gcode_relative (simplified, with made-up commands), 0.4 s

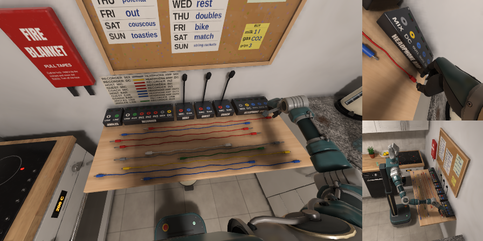R 562 -593 973, -1 -42 -91, 100 -1 0, 9, tips 15 30 124, 15 64 125, 6 43 75, -10 40 66, -22 39 60. Base. Head -7 52. Camera 128 -15 1546, 62 -7 -78, -12 -99 0

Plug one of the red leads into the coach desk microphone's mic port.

G91 G1 X3.0 Y0.8 Z-29.1 A0.0 B0.0 C0.0 S9.0
